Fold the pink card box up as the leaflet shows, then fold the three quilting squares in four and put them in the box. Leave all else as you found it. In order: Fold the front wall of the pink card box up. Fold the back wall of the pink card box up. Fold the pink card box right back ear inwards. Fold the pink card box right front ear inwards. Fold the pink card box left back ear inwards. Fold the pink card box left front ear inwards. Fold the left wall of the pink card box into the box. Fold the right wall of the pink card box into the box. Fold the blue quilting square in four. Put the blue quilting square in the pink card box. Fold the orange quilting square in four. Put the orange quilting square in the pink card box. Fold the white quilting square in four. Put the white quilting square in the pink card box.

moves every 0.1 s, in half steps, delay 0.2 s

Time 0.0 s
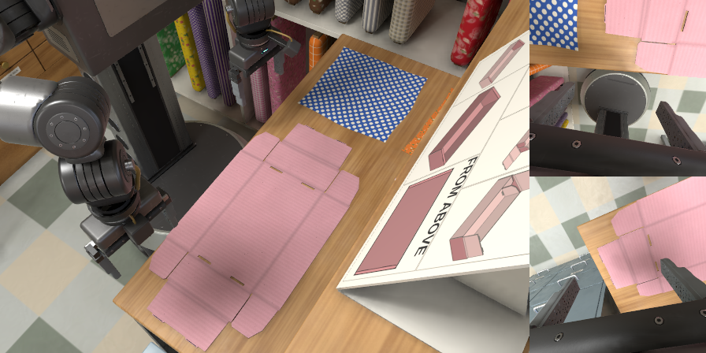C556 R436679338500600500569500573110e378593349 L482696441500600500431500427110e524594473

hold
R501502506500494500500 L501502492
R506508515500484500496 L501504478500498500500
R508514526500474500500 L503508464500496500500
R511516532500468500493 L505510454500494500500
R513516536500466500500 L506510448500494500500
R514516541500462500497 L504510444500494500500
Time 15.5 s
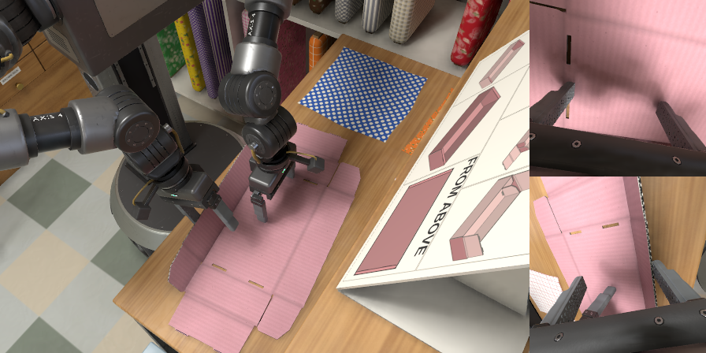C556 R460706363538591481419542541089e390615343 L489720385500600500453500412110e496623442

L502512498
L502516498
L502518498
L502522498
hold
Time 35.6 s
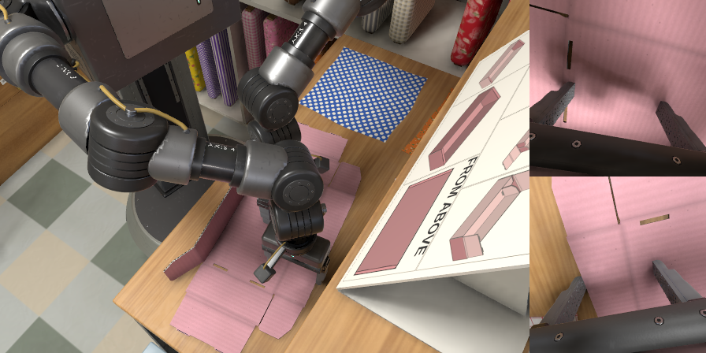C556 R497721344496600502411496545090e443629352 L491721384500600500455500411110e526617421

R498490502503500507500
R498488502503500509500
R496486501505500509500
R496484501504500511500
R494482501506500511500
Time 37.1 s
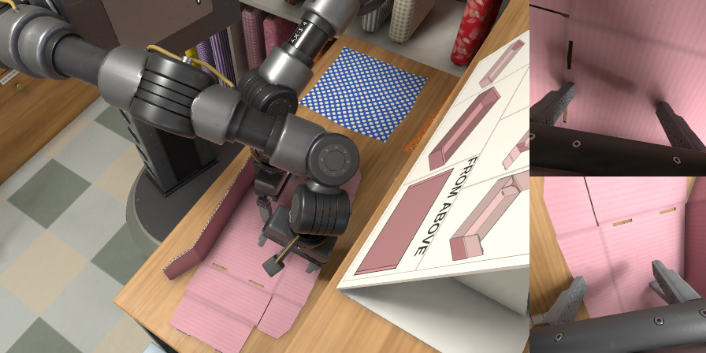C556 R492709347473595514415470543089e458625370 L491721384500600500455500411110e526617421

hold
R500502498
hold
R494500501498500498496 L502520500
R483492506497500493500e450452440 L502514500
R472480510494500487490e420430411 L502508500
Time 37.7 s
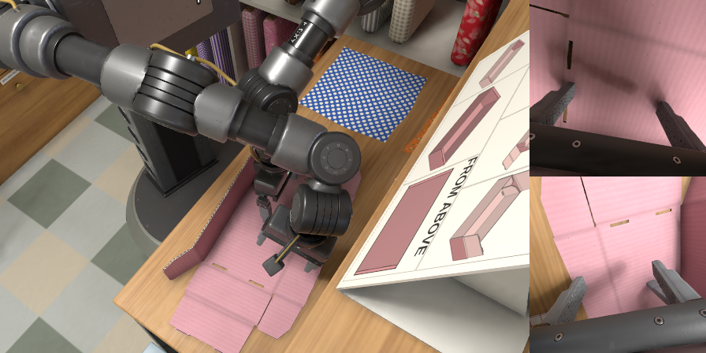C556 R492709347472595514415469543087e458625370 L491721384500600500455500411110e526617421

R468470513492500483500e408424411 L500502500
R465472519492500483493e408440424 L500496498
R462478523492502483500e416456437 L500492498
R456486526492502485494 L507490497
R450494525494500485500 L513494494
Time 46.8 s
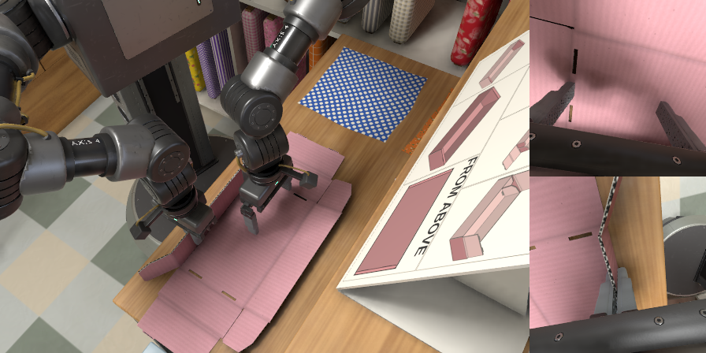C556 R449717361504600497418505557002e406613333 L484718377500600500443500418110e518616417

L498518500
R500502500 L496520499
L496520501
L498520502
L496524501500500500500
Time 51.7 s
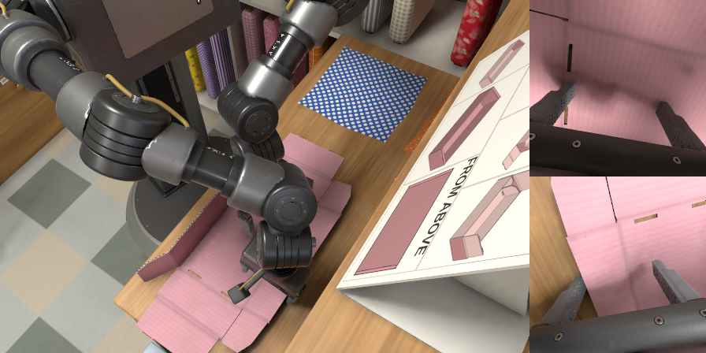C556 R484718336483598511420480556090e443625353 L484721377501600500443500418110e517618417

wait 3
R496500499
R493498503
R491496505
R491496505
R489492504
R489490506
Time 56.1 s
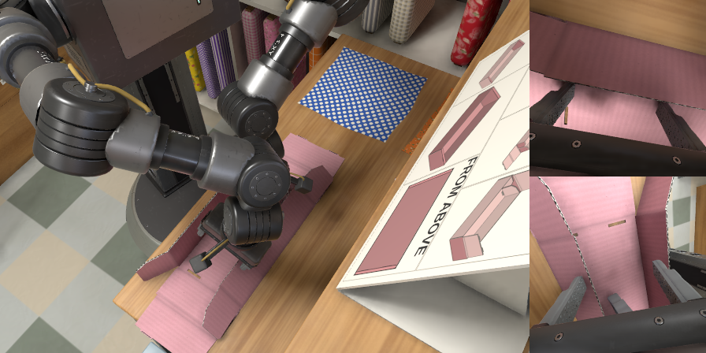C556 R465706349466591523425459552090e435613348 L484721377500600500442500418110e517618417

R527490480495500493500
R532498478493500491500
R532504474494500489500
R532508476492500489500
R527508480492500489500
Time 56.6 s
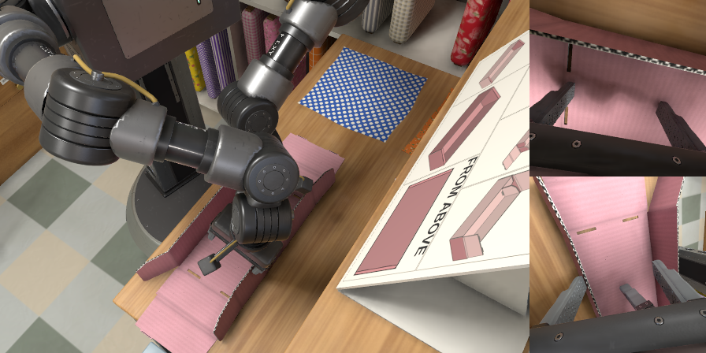C556 R472704345473594519422467554090e436612350 L484721377500600500442500418110e517618417

R518506487
R509504491499500496500
hold
hold
hold
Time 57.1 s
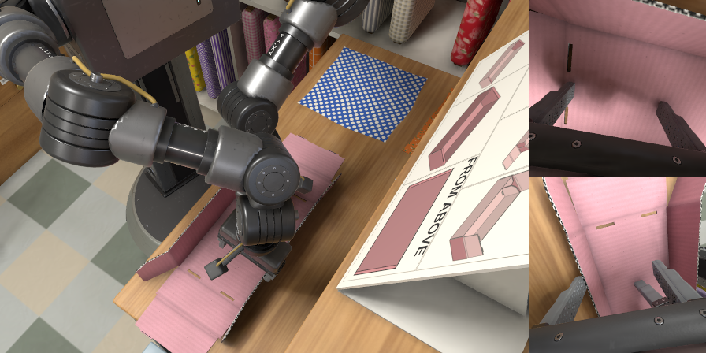C556 R475704343477596516421473555090e436612349 L484721377500600500442500418110e517618417

R491502503503500505500
R482500509507500509500
R476500515510500514500
R473500516510500514500
R471504518508500513500
R471506516506500511500
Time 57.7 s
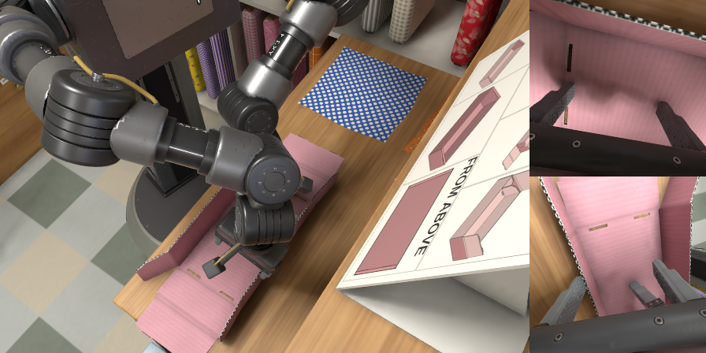C556 R471704345471594520423465553090e437612350 L484721377500600500442500418110e517618417

R473512516507500509500
R476516513e493502493
R478520513503500505500
R480520511
R482524509
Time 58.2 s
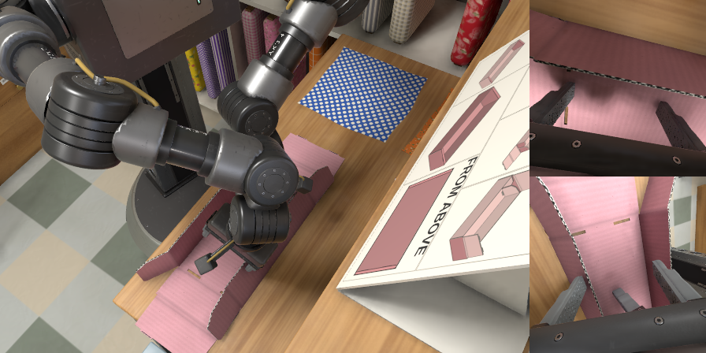C556 R465706349466591523425459552090e435612349 L484721377500600500442500418110e517618417

R487524508
R487526506
R487528506
R487530506
R489530504
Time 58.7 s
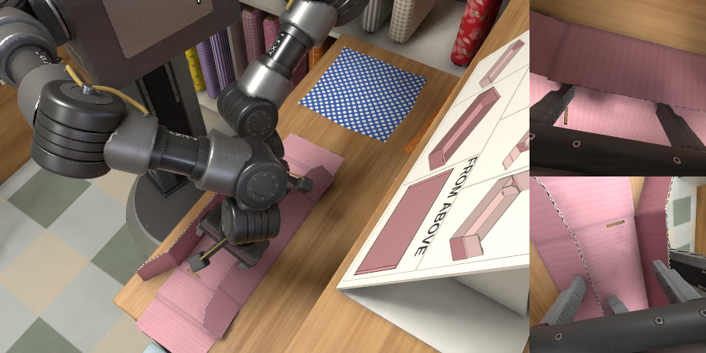C556 R463709351467592523425460552090e432614346 L484721377500600500442500418110e516618416

R489528504
hold
R491524503
hold
hold
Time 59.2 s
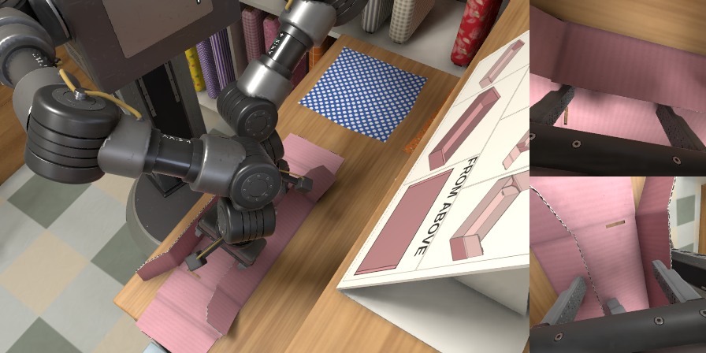C556 R462710352468592522425461553089e431615345 L484721377501600500442500418110e516618416

hold
hold
hold
hold
hold
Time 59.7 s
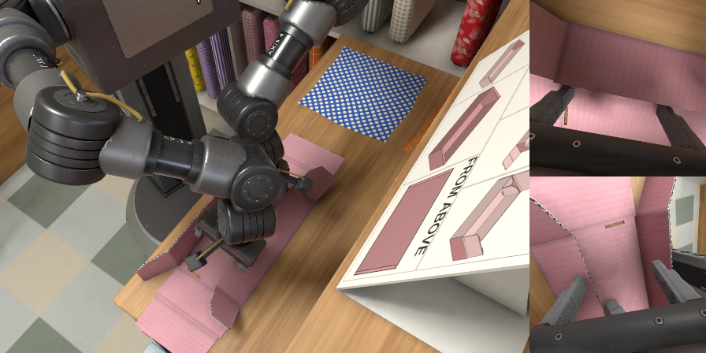C556 R462711352467592522425460553089e431615345 L484721377501600500442500418110e516618417

hold
hold
hold
hold
hold
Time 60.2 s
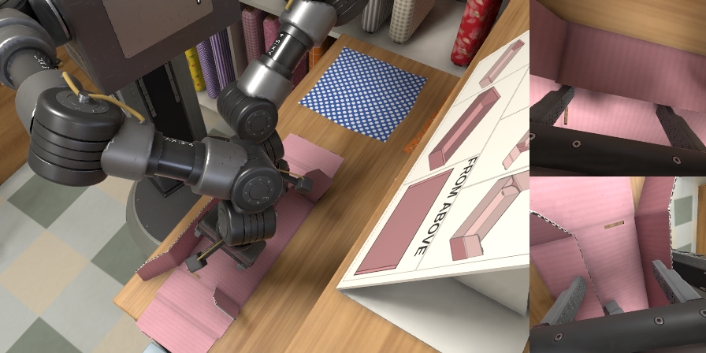C556 R462711352466591523425459552089e432616345 L484721377500600500442500418110e516618417

hold
hold
hold
hold
hold
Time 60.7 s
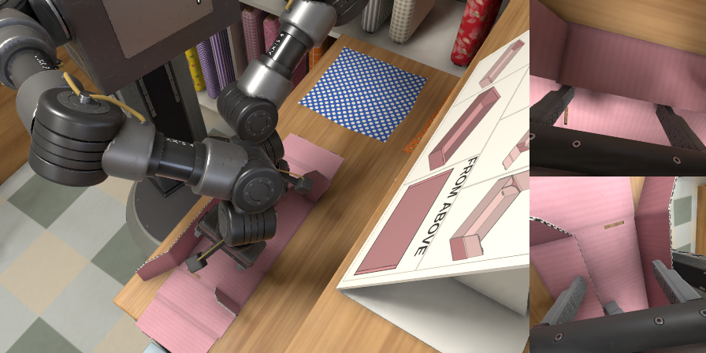C556 R461712352466591523425459552089e432616345 L484721377500600500442500418110e516618417

hold
R503498494
R509486491
R514476488
R518476487
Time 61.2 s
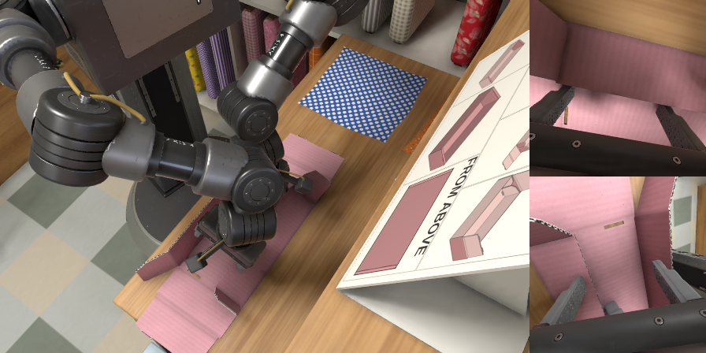C556 R462710352466591524425458552089e433615346 L484721377500600500442500418110e517618417

R521476483500500500500
R523480481498500498500
R525486480497500493500
R527492480495500493500
R527496480494500489500
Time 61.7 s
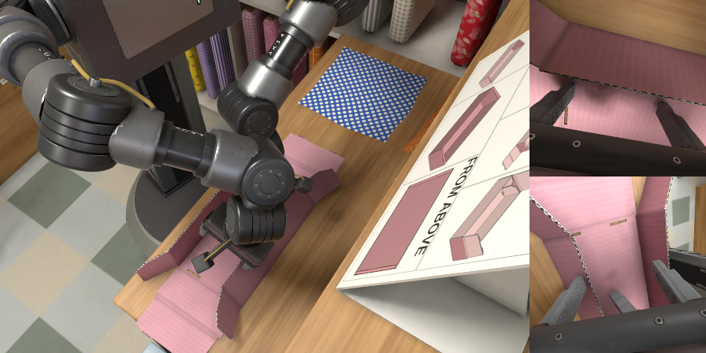C556 R466705349467591523425460552090e436612349 L484721377500600500442500418110e517618417

R527500480492498489500
R525502480490500484500
R523502479490500484492
R522498475488504484500
R518492472488508488481
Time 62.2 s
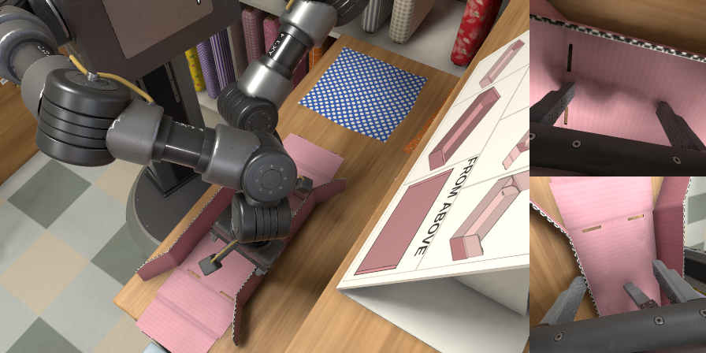C556 R473704344477596516421472555089e433611348 L484721377500600500442500418110e517618417

R513490468490514488500
R509490465490518488488
R506496460491520491500
R507500456491520493486
R507504451493522493500
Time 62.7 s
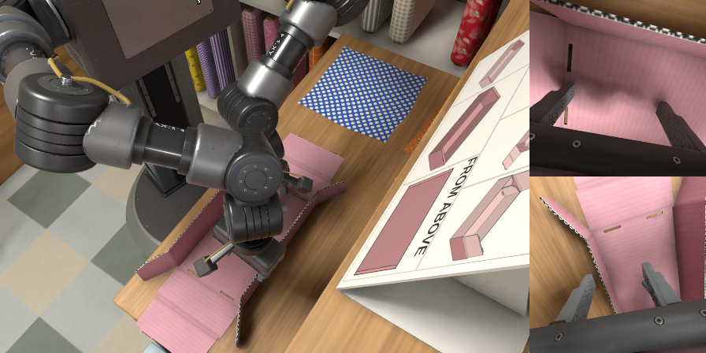C556 R475701338487599509425484564058e428609344 L484721377500600500442500418110e517618417

R506504446491524493486
R504502446493524493500
R504502448493526493490
R503502452495526495500
R502504458495524495491
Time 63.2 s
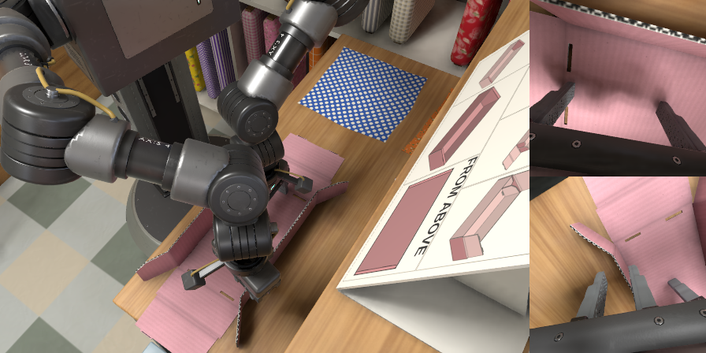C556 R477701325495600504439494579020e425611342 L484721377500600500442500418110e517618417

R501506464496522497500
R501508468496522497496
R500512474496522497500e495508495
R498514475497522495495e491506493
R497514479498518498500
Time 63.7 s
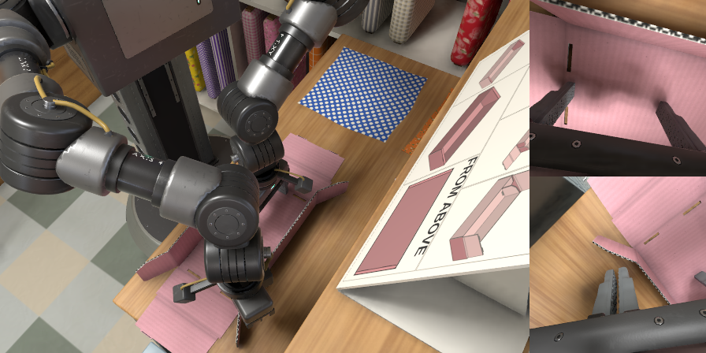C556 R477702317498600501456498590004e424613341 L484721377500600500442500418110e517618417

R499512482500514498500
R502508488500508498500
hold
hold
hold
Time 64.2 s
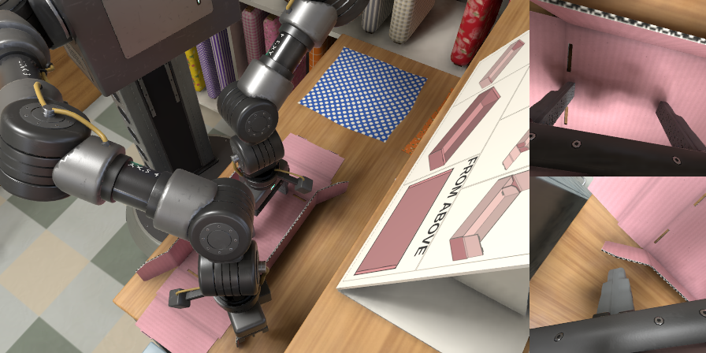C556 R476704314500600500465500594000e423615340 L484721377500600500442500418110e517618417

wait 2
R501522496
R501544496
R501564496
R503564494
R501558494
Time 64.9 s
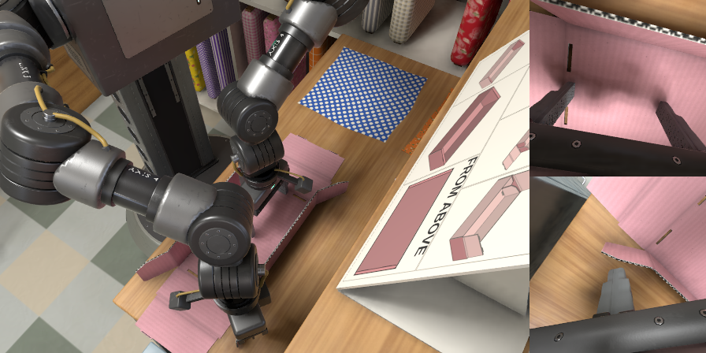C556 R476710314500600500465500594000e423619339 L484721377500600500442500418110e517618417

R497544493
R487524494
R473512494
R462502498
R455502503
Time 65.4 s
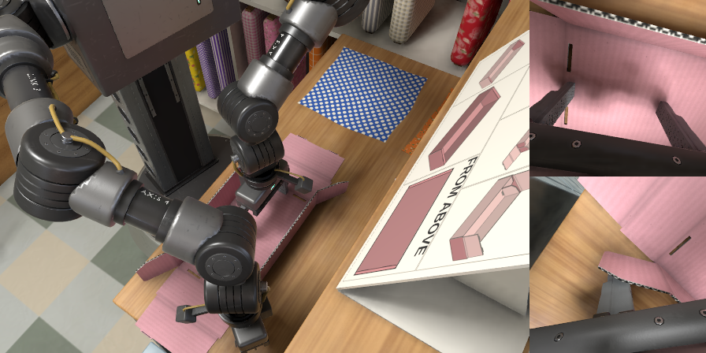C556 R474718314500600500465500594000e422625338 L484721377500600500442500418110e517618417

R455502514500498500500
R461504520500496502500
R466504525500494502500e463484488
R468502526502492500500
R472502526502488500500
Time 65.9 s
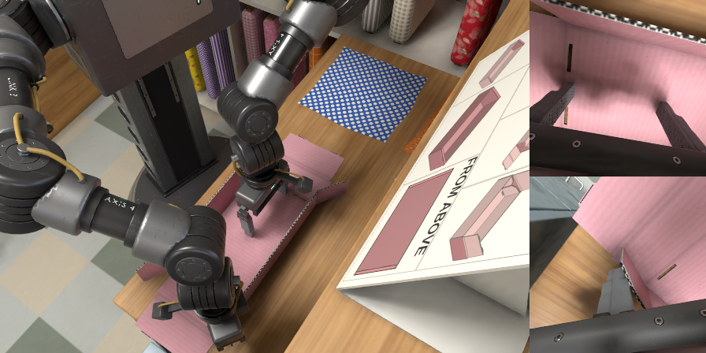C556 R464718317500600499463501593000e411622333 L484721377500600500442500418110e517618417

R477502529502486500500
R487504532500484500500
R493502533500484500500
R501502536502480500500
R506502539502478500500
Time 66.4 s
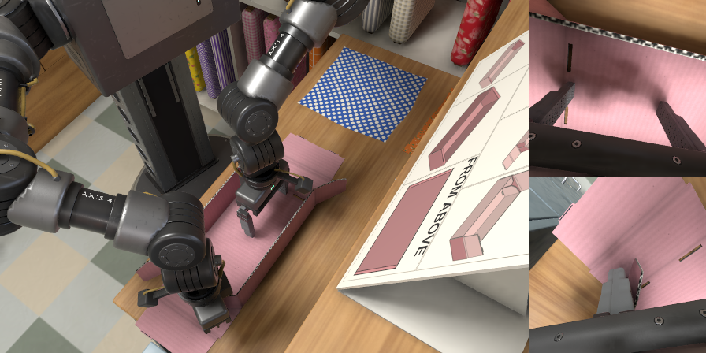C556 R459718324500600499454501589000e405620332 L484721377500600500442500418110e517618417

R514504541502474500500
R520504539500472502500
R525502534500470502500
R528502528500470500500
R529502523502472500500
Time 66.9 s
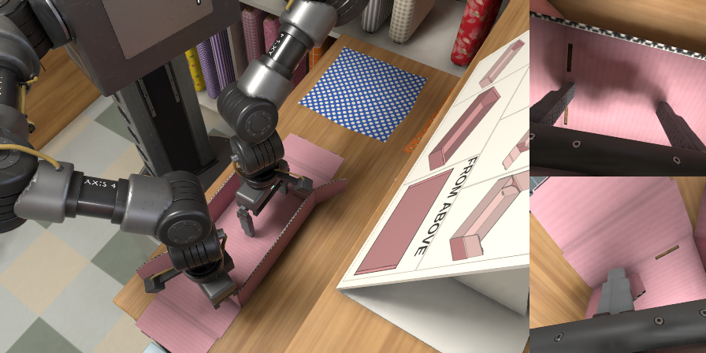C556 R461718334500600500437500578000e409619333 L484721377500600500442500418110e517618417

R530504519502474500500e530492513
R532504513500476500500
R537502510500480500500
R536502503500486500500
R531502499500490500500
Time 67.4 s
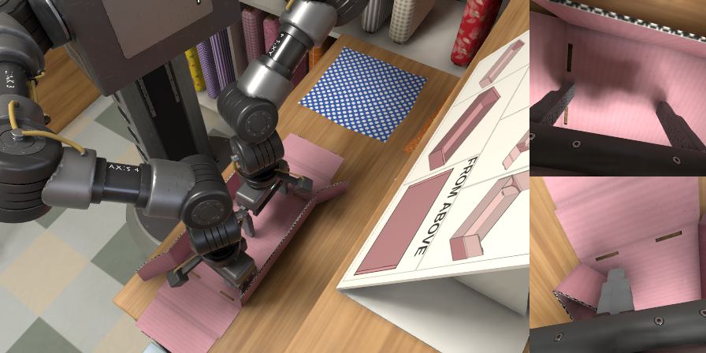C556 R468718339500600500421500562000e417618336 L484721377500600500442500418110e517618417

R519504497
hold
hold
R498502498
R488502496
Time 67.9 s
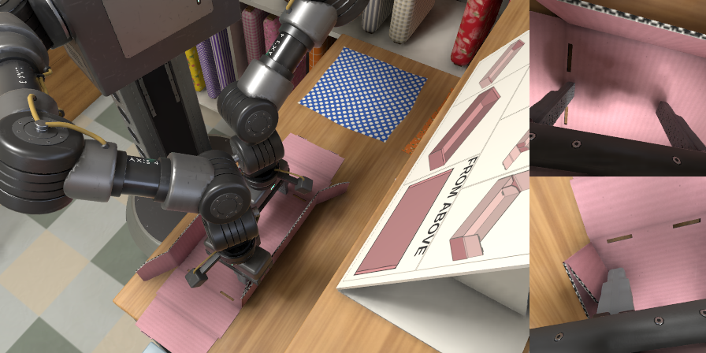C556 R473718340500600499418500557000e420618338 L484721377500600500442500418110e517618417

R475502494
R461502488
R454502483
R459502476502500500500
R468504469
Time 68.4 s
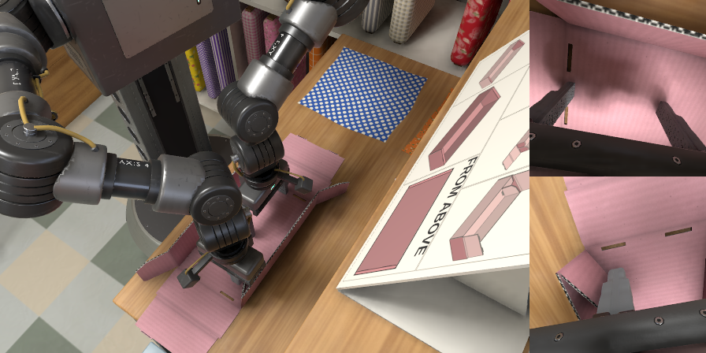C556 R466718338500600499418500557000e414617335 L484721377500600500442500418110e517618417

R475504464
R477504464
R482502459
R487502454
R495502451e489512494
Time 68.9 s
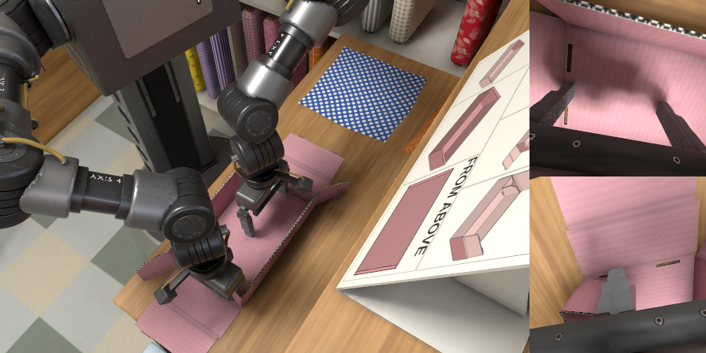C556 R460718331500600500418500557000e407618333 L484721377500600500442500418110e517618417

R499502455e491516495
R500504472e498510498
hold
hold
hold
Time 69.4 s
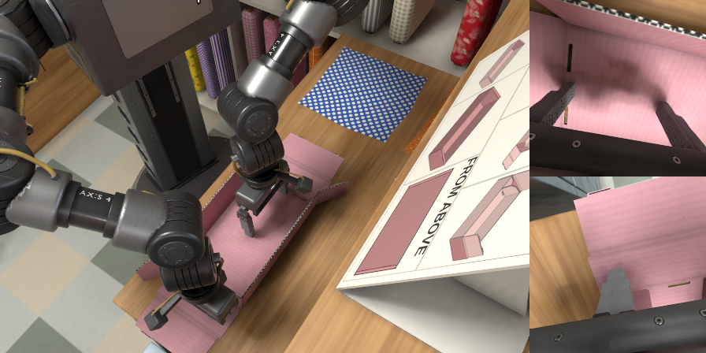C556 R459719323500600500418500557000e406620332 L484721377500600500442500418110e517618417

R478502501
R451502505
R426502509
R419502512
R417504514
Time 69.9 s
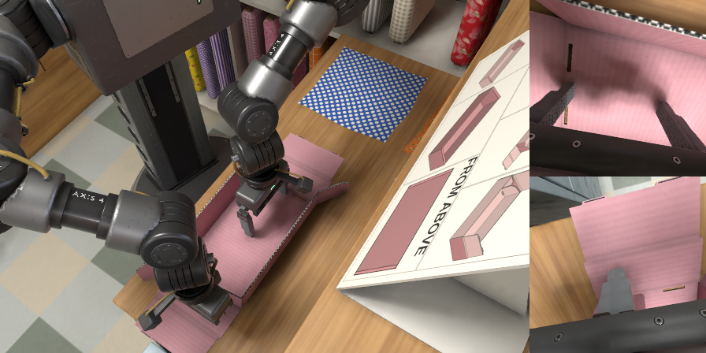C556 R451718324500600500418500557000e398619330 L484721377500600500442500418110e517618417

R421502516
R424502519
R428502522
R432504524e427512499
R436504525e431516500
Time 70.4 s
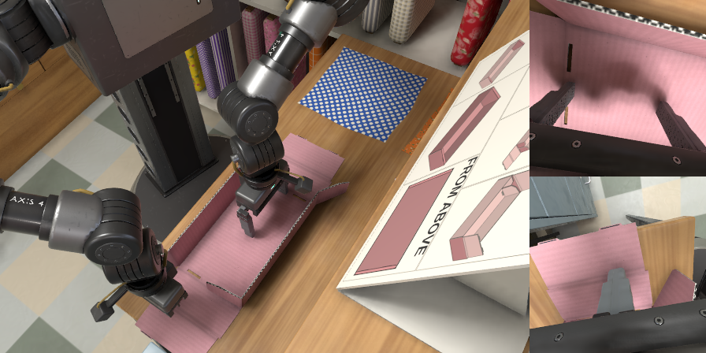C556 R434718328500600500418500557000e379618328 L484721377500600500442500418110e517618417

R441502528
R449502531
R458504540
R469502546
R484502550
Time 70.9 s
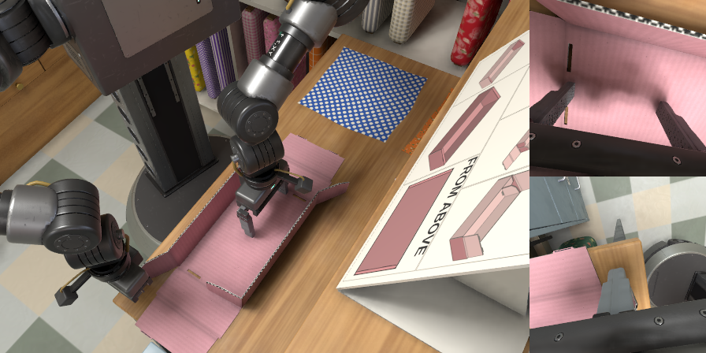C556 R418718337500600500418500557000e365621329 L484721377500600500442500418110e517618417

R501502549
R522504542
R540502530e559492497
R552502516
R552502504
